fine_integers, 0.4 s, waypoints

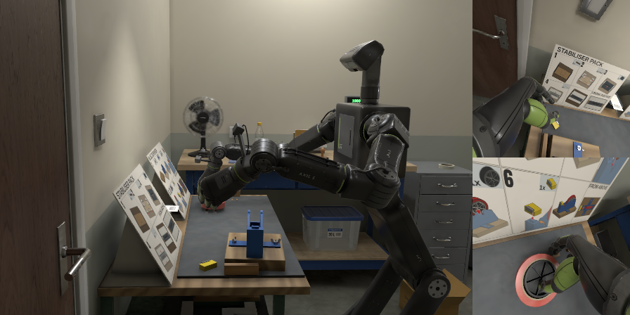R 580 -365 51, -18 24 -95, 59 -75 -30, 69, tips 15 4 124, 24 88 126, 7 88 125, -10 40 66, -22 39 60. L 588 369 254, 11 -78 -61, -93 -30 23, 8, tips 15 -30 124, 15 -63 125, 7 -44 74, -10 -40 66, -21 -39 59. Base. Camera 613 1512 556, -8 -98 -17, -100 8 2
57974,-36481,5142,-26886,-9354,1333,6944,1468,383,12429,2362,8835,12565,661,8821,12518,-962,4031,6633,-2165,3874,5967,58750,36929,25402,19684,-12696,7475,774,1454,-3035,12417,1544,-6263,12547,654,-4355,7380,-957,-3988,6620,-2141,-3923,5950,0,0,0

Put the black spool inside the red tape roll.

57968,-36481,4550,-26895,-9350,1329,6581,1554,802,12497,2367,8810,12554,657,8748,12516,-967,3963,6574,-2149,3869,5969,58758,36906,25409,19690,-12701,7472,771,1457,-3024,12418,1530,-6259,12546,650,-4360,7395,-959,-3988,6631,-2158,-3906,5898,4,3,1
